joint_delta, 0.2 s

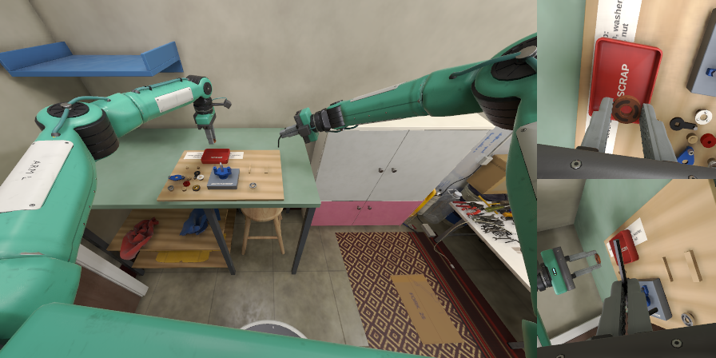R joints 117 11 -146 71 -141 -38 -15, 761 19 178, 21 84 -50, -11 -48 -87, 4. L joints 98 30 -104 50 103 -87 -64, 784 327 120, -1 -1 -100, -99 -12 1, 29. Torso joints 581. Camera 139 10 536, 71 8 -70, 11 -99 0

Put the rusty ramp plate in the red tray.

R500501500501500500499496 L474496493491493531495491
